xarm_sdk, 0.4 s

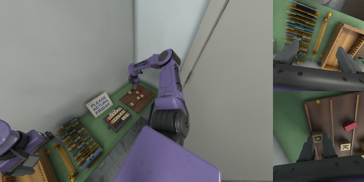R 451 -598 25, 1 0 -100, -99 10 -1, 23. L 420 59 212, 0 0 -100, 0 100 0, 94. Base. Head -58 46. Camera 93 -68 633, 37 -59 -72, -85 -53 0
right.set_servo_cartesian([451.0, -597.8, 24.7, -179.6, -0.2, -95.9])
right.set_gripper_position(207)
left.set_servo_cartesian([419.7, 58.8, 212.2, 180.0, 0.0, 180.0])
left.set_gripper_position(850)
base.move(0.0, 0.0, 0.0)
head.move(-57.9, 46.0)

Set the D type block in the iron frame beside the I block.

right.set_servo_cartesian([450.6, -597.3, 39.5, -179.6, -0.2, -95.9])
right.set_gripper_position(116)
left.set_servo_cartesian([419.8, 59.0, 212.1, 180.0, 0.0, 180.0])
base.move(0.1, 0.0, 0.0)
